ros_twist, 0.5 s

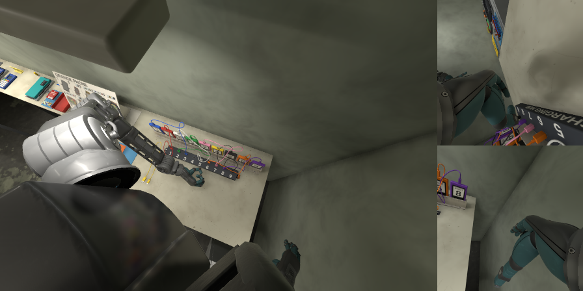R 251 -266 257, -1 0 -100, 100 0 -1, 96, tips 15 -12 123, 21 106 124, 4 106 125, -13 107 122. L 192 184 87, 83 -22 -52, 32 94 12, 11, tips 17 -28 107, 18 -66 108, 6 -44 74, -10 -40 66. Base. Camera 191 42 969, 19 25 -95, 80 -59 0

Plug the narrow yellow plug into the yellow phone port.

right_twist: {linear: {x: 0.000, y: 0.000, z: 0.000}, angular: {x: 0.00, y: 0.00, z: 0.00}}
right_gripper: {position: 0.096}
right_thumb: {thumb_x: 0.000, thumb_y: 0.000, thumb_z: 0.000}
right_index: {index_x: 0.000, index_y: 0.000, index_z: 0.000}
right_middle: {middle_x: 0.000, middle_y: 0.000, middle_z: 0.000}
right_ring: {ring_x: 0.000, ring_y: 0.000, ring_z: 0.000}
left_twist: {linear: {x: -0.187, y: 0.133, z: 0.000}, angular: {x: 0.33, y: 0.52, z: -0.10}}
left_gripper: {position: 0.011}
left_thumb: {thumb_x: 0.000, thumb_y: 0.000, thumb_z: 0.000}
left_index: {index_x: 0.000, index_y: 0.000, index_z: 0.000}
left_middle: {middle_x: 0.000, middle_y: 0.000, middle_z: 0.000}
left_ring: {ring_x: 0.000, ring_y: 0.000, ring_z: 0.000}
cmd_vel: {linear: {x: 0.000, y: 0.000}, angular: {z: 0.000}}
